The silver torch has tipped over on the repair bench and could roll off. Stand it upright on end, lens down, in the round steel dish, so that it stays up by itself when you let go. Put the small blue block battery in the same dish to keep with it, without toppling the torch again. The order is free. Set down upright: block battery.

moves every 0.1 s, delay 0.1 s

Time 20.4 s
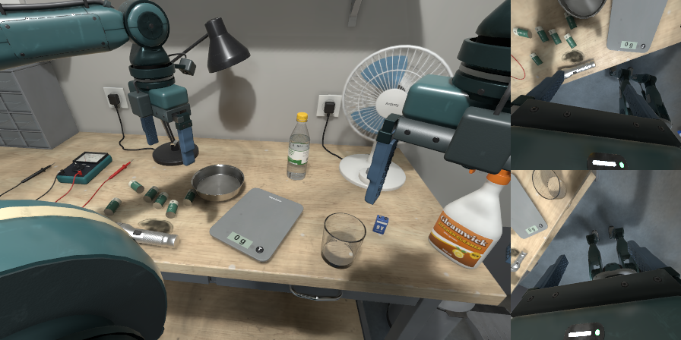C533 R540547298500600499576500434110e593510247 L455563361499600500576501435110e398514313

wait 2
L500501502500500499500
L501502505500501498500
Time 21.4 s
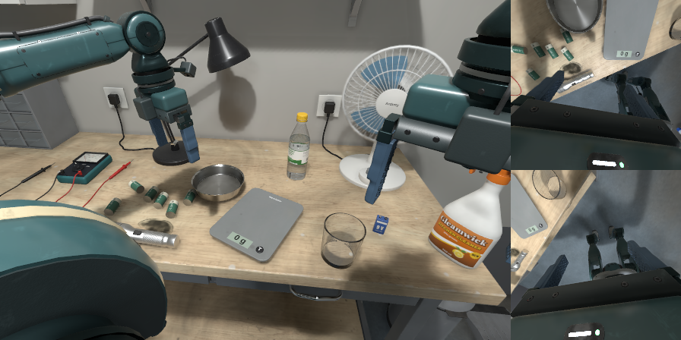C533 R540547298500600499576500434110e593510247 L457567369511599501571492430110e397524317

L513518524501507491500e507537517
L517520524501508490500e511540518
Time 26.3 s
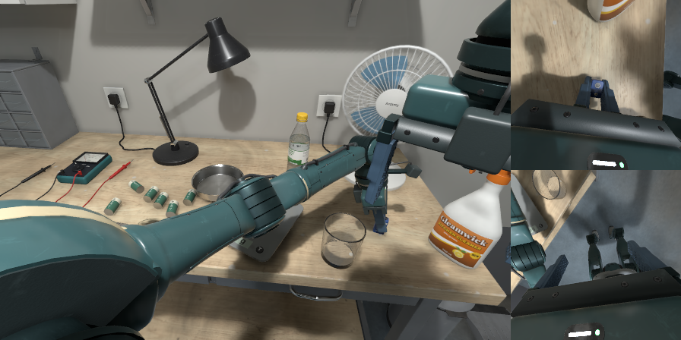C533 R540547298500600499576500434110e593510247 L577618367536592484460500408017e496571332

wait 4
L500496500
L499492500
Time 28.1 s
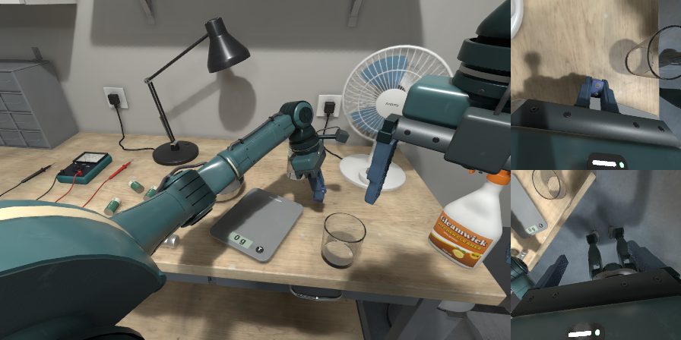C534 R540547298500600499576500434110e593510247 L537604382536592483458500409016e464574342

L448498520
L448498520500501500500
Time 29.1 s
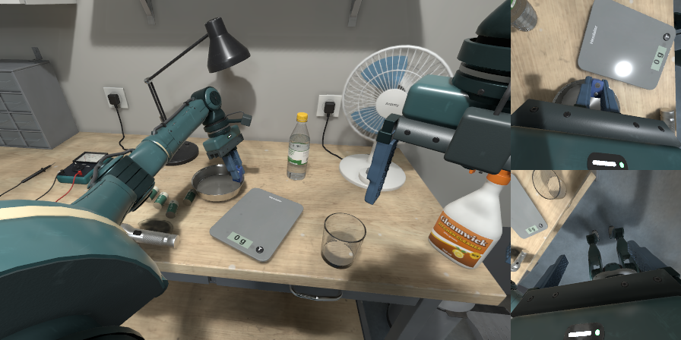C534 R540547298500600499576500434110e593510247 L483603402536592482454500411016e438567343

L490503504
hold
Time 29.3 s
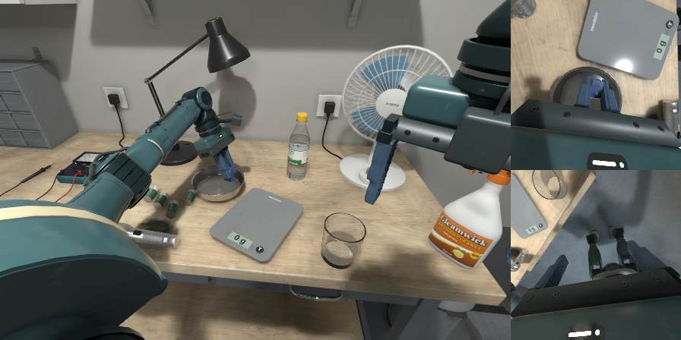C534 R540547298500600499576500434110e593510247 L479604403535592481453500412016e437566343

hold
hold
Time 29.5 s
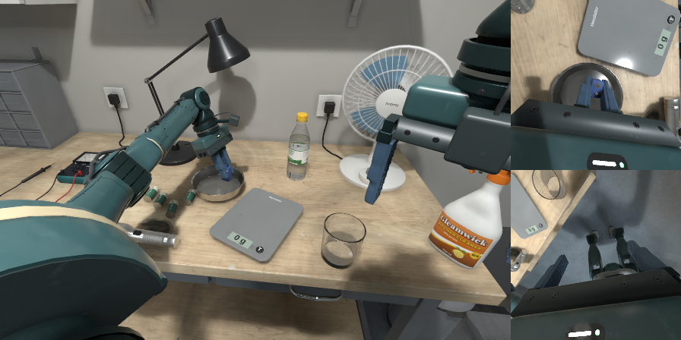C534 R540547298500600499576500434110e593510247 L478604404535592481453500412016e438566343

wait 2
L501500499
hold
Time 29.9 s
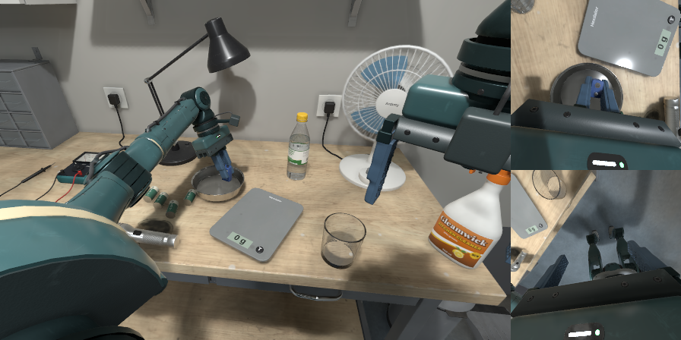C534 R540547298500600499576500434110e593510247 L478604404535592481453500412016e438566343

hold
hold
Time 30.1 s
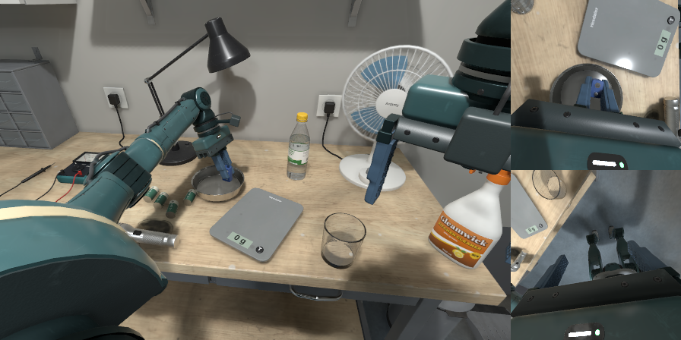C534 R540547298500600499576500434110e593510247 L478604403535592481453500412016e438566343

L500504500
L499510500
L499516500
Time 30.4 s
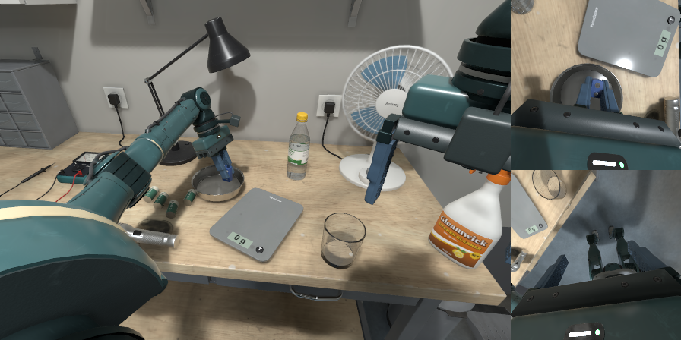C533 R540547298500600499576500434110e593510247 L478605403535592481453500412016e437566343

L499518500
L499517500
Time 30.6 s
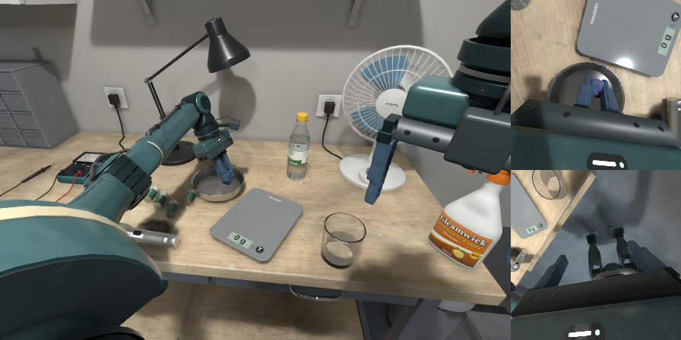C534 R540547298500600499576500434110e593510247 L478608403535592481453500412016e438567342

L499513500
L500510500
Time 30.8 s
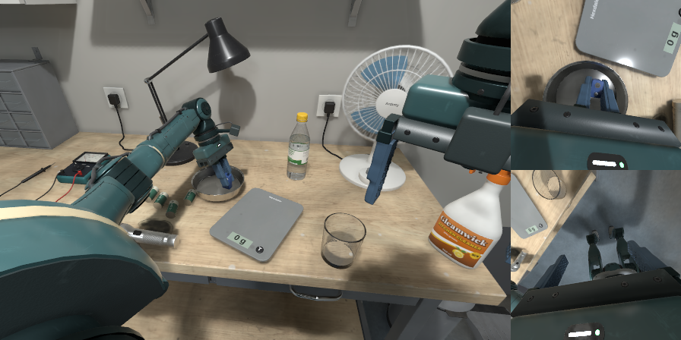C534 R540547298500600499576500434110e593510247 L478612403535592481453500412016e438568342

L500507499
L500505500
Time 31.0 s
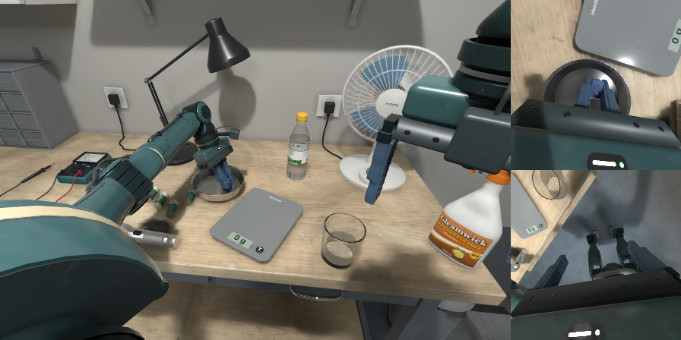C534 R540547298500600499576500434110e593510247 L477614403535592481453500412016e438569342

L500503500
hold
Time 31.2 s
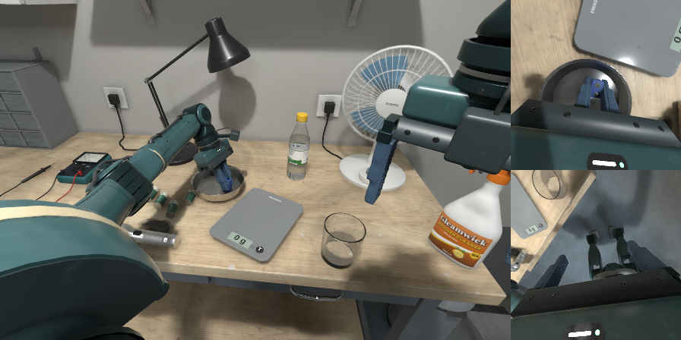C533 R540547298500600499576500434110e593510247 L477615403535592481453500412016e438569342

hold
L500503500500500500522
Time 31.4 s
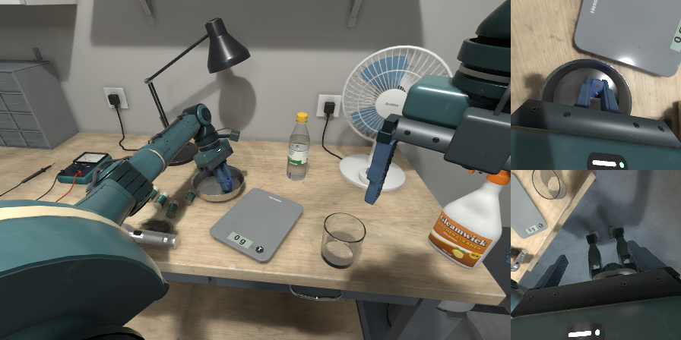C533 R540547298500600500576500434110e593510247 L477615404535592482453500412016e438569342

hold
hold
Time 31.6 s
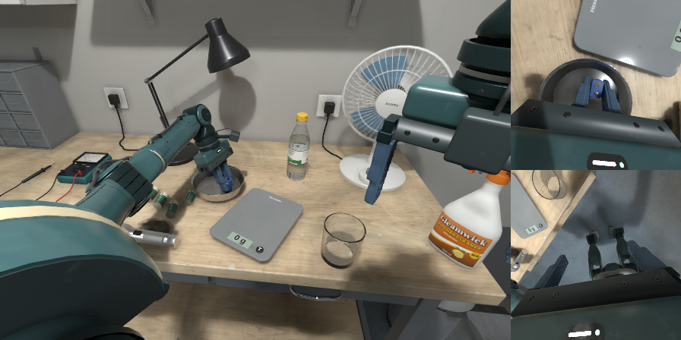C533 R540547298500600500576500434110e593510247 L477615403535592482453500412021e438570342

hold
hold
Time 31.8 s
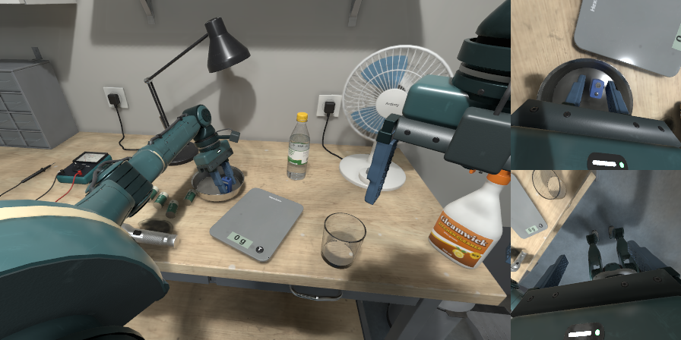C534 R540547298500600499576500434110e593510247 L477616403535592482453500412038e438570341

hold
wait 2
L500496501
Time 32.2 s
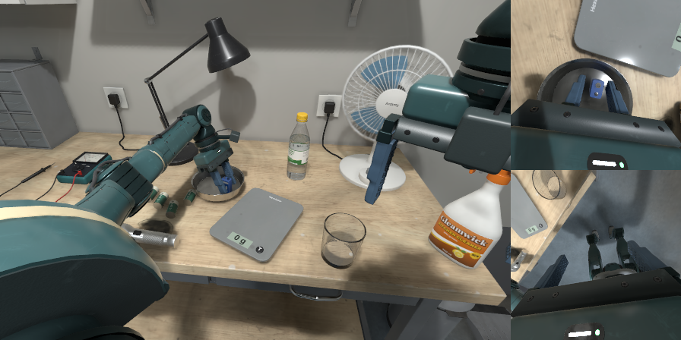C534 R540547298500600499576500434110e593510247 L477615403535592482453500412038e438570341

L499491501
L496481500500499501500
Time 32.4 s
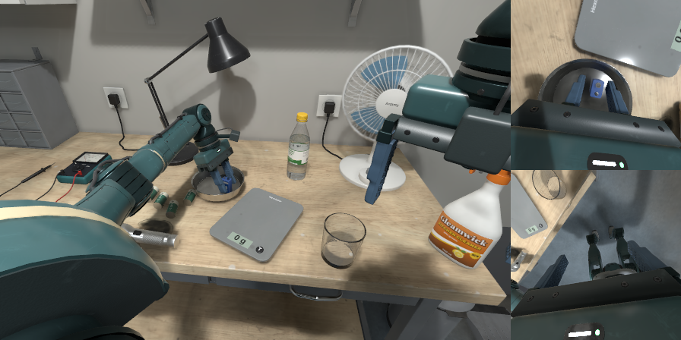C534 R540547298500600499576500434110e593510247 L478614404535592482453500412038e438569342

L492472499500499502500
L487467494502498505500
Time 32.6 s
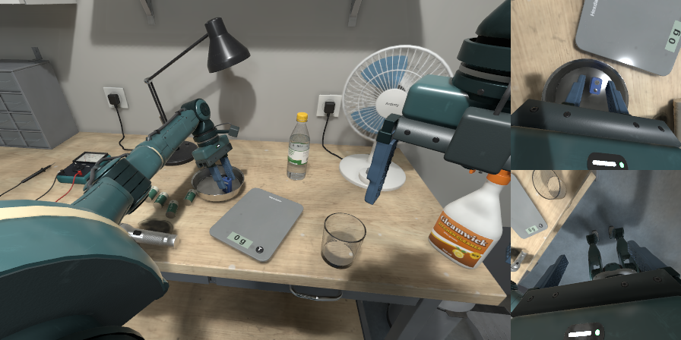C534 R540547298500600499576500434110e593510247 L476610403534592482454500411038e437568342

L482469487503497510537
L478475479504495514500e465491489
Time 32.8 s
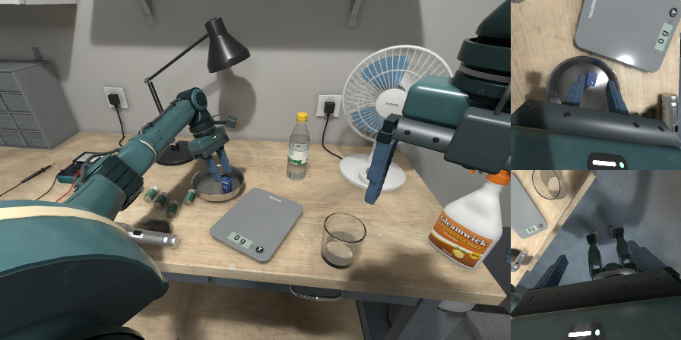C534 R540547298500600499576500434110e593510247 L473603402530594484455500411038e434567341

L477482474505494517500e462488487
L476490469506494518500e459483484
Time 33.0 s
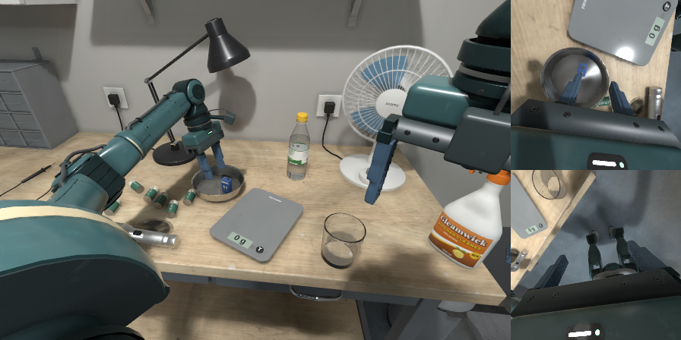C534 R540547298500600499576500434110e593510247 L470599399523597487458498409051e427565339

L476495466505494518500e461480482
L476499464505494518500e465477482
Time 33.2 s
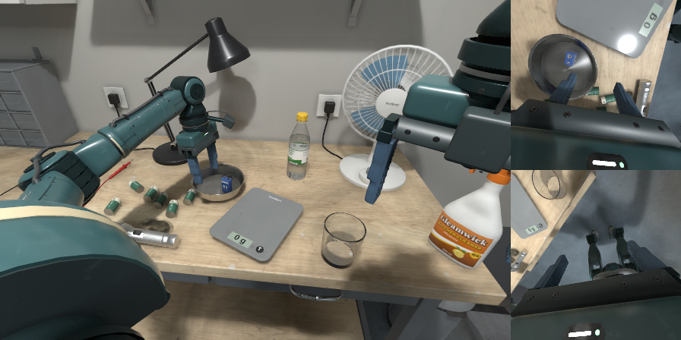C534 R540547298500600499576500434110e593510247 L464596390507600494463497407073e419562336

L476501464505494518500
L476502464505494518500
